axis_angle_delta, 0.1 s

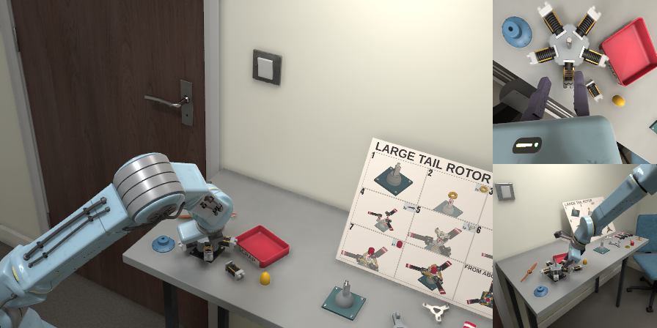R 554 -161 100, 46 30 -84, 74 -65 18, 38. Camera -461 -842 1092, 73 42 -54, 51 -86 2

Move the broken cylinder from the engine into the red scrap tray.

position: 0.1 -0.7 -2.6; rotation: 0.58 0.31 -0.75 14.6
